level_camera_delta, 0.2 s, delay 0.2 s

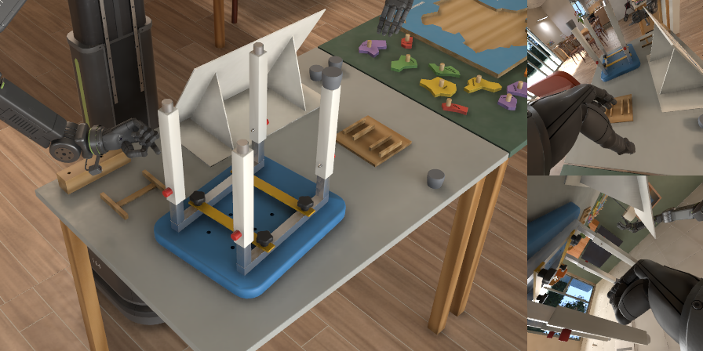R -221 1024 1244, 77 3 -64, 62 -26 74, 0, tips 18 37 67, 15 40 105, 5 37 63, -8 34 56, -18 33 50. L 320 968 1699, -18 98 8, 36 -1 93, 70, tips 12 2 105, 18 -81 105, 4 -80 105, -11 -81 102, -23 -82 89. Base. Camera 1203, 1 66 75, 100 -1 0

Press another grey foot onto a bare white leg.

R500500500500500500500t499500501i500500500m500500500r500500500l501500500 L494571565500508493500t500500500i500500500m500500500r500500500l500500500
